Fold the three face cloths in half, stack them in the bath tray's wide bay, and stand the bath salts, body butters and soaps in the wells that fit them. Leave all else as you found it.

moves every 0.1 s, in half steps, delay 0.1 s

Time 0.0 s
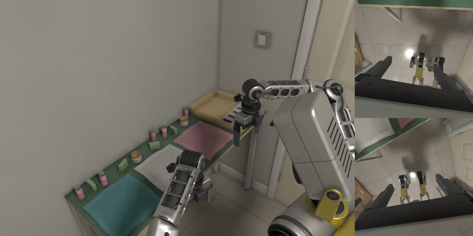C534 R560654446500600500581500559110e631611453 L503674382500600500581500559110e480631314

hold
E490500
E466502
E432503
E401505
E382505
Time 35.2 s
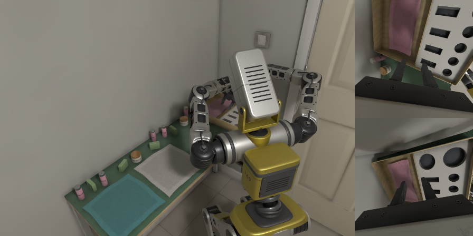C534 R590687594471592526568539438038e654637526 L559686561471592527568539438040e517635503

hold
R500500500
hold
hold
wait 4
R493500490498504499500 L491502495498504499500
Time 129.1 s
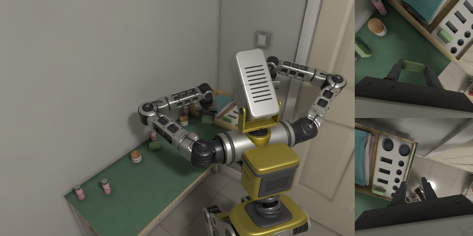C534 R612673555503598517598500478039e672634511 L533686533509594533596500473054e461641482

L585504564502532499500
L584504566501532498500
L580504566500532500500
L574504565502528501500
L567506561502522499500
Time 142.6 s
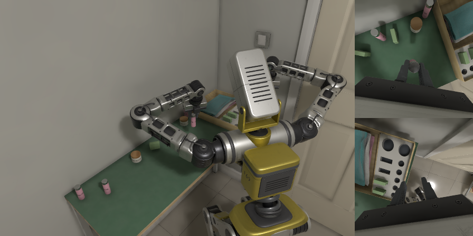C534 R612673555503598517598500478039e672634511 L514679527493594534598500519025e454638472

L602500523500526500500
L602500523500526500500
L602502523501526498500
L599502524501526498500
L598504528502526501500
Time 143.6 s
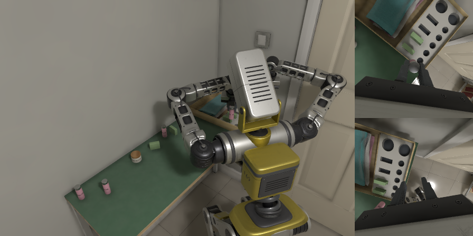C534 R612673555503598517598500478039e672634511 L567681543510594532596500471025e492635500

L571504545502514501500
L563506545502510499500
L555508541501508498500
L544512536500506500500
L529520524502504501500
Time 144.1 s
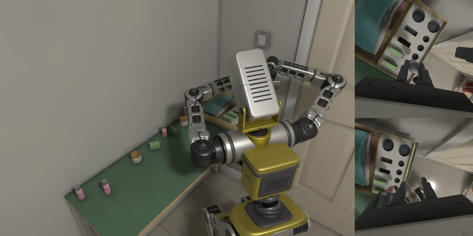C534 R612673555503598517598500478039e672634511 L585682554514594531592500460025e512639505

L515530514
L506532508e504508501
L501526504e499508502
L499516502e498508501
L498510499e498506501
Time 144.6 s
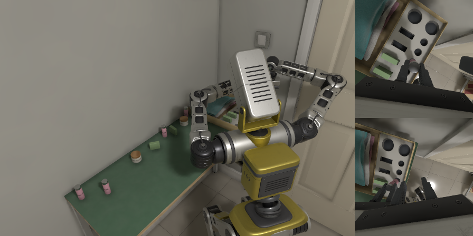C534 R612673555503598517598500478039e672634511 L588689557514594531591500459025e517642506

L498506499e499504502
L500502500
hold
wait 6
L500502500
L500504500
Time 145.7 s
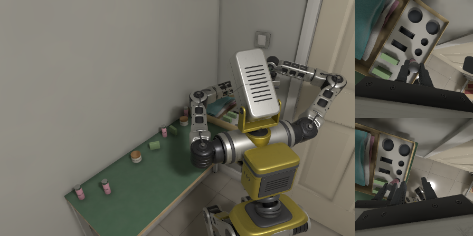C534 R612673555503598517598500478039e672634511 L588691557514594532591500459025e517643506

L500508500
L500510500
L500510500
L500508500
L500508500
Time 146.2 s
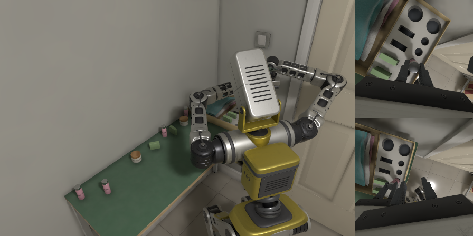C534 R612673555503598517598500478039e672634511 L588693557514594531591500459025e517644507

L500510500
L500510500
L500510500
L500508500
L500508500
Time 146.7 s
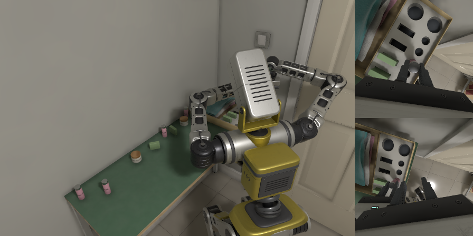C534 R612673555503598517598500478039e672634511 L588695557514594532591500459025e517646507

hold
hold
hold
L500500500500500500510
hold
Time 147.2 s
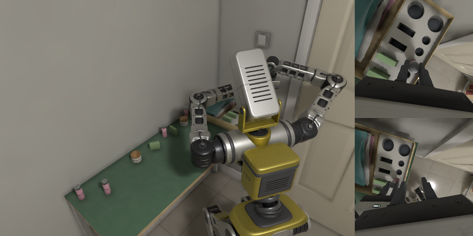C534 R612673555503598517598500478039e672634511 L588696557514594532591500459025e517646507

hold
hold
L500496500
L501490498
L499478496
L497468495
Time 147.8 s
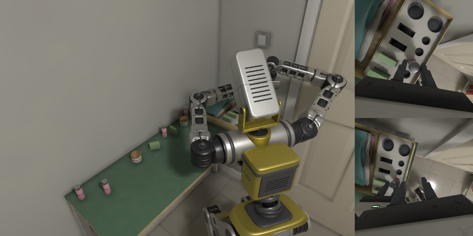C534 R612673555503598517598500478039e672634511 L588695557514594532591500459035e517646507

L495462495e495476495
L495462495e497476495
L497472495e497484495
Le499492498
hold
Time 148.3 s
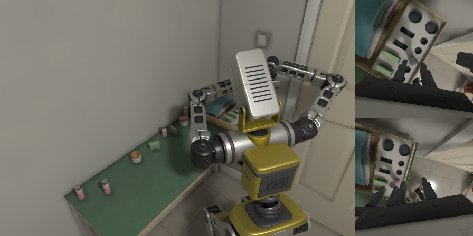C534 R612673555503598517598500478039e672634511 L588686556514594532591500459035e516641506

hold
hold
hold
L495498497
L486496492500498500500
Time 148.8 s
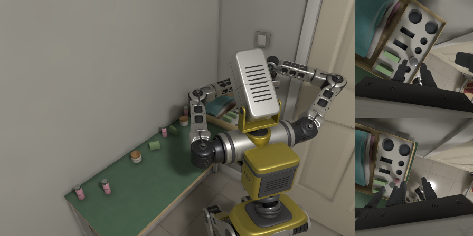C534 R612673555503598517598500478039e672634511 L587686556514594532591500459035e516641506

L471494486500496500500
L456492478500492500503
L440488470498490499500
L427486462498488499500
L416486457500486500500e415482476
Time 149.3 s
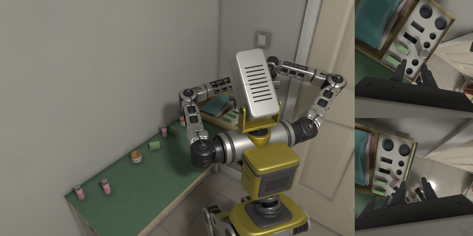C534 R612673555503598517598501478039e672634511 L576684550512594532594500465038e505639505

L411488454500486500500e413482469
L407490451498484499500
L405492452498482501503
L405494452499480502500
L407496453499478502500
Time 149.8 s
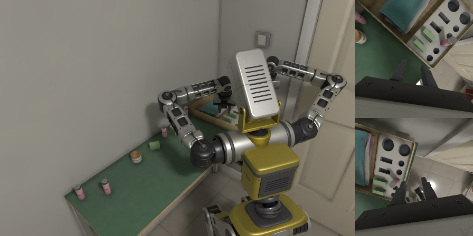C534 R612673555503598517598501478039e672634511 L552681537507594534598500479041e482636496

L405496452498478499500e424498443
L405496452498478499500e428500438
L405496452499478502500e431502432
L407498453499480502500
L405498452498478499500
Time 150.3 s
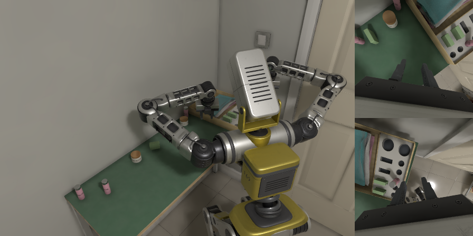C534 R612673555503598517598501478039e672634511 L524680523500594535600500501041e458637476

L405498452498478499500
L405498452499478502500
L407498451499480502500
L408498449498480499500
L408498447498478499500
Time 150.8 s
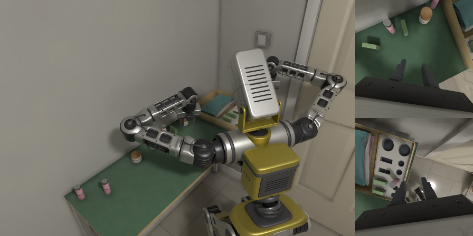C534 R612673555503598517598501478039e672634511 L498680510494594534598499521041e444644451

L410498447499478502500
L411500446499478502500
L411500444499478502500
L412500442500480500500
L415500438498480499500
